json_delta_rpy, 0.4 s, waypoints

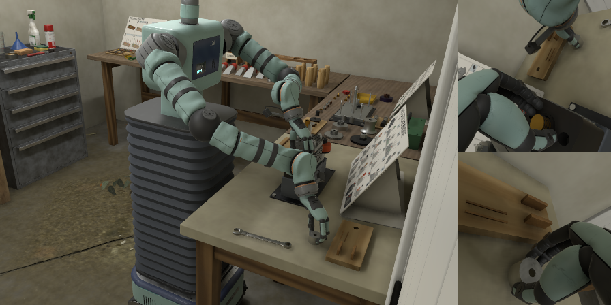R 618 -302 22, 0 0 -100, 77 -64 -1, 29, tips 13 18 104, 18 60 105, 3 61 105. L 483 -94 155, -1 0 -100, -91 42 1, 28, tips 13 -19 104, 17 -59 105, 3 -61 105. Base. Camera 826 -1275 694, -41 82 -41, 89 46 3

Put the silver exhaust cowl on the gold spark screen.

{"right": {"position": {"x": -14.7, "y": 23.0, "z": 33.9}, "rotation": {"roll": -0.1, "pitch": -0.1, "yaw": 4.6}, "grip": 0.17, "thumb": {"thumb_x": 1.2, "thumb_y": 11.1, "thumb_z": -2.9}, "index": {"index_x": -0.7, "index_y": -7.5, "index_z": -2.0}, "middle": {"middle_x": 0.2, "middle_y": -4.5, "middle_z": -0.9}}, "left": {"position": {"x": -1.0, "y": 6.7, "z": 43.8}, "thumb": {"thumb_x": 0.0, "thumb_y": -0.1, "thumb_z": 0.0}, "index": {"index_x": 0.0, "index_y": -0.1, "index_z": 0.0}, "middle": {"middle_x": 0.0, "middle_y": 0.1, "middle_z": 0.0}}}
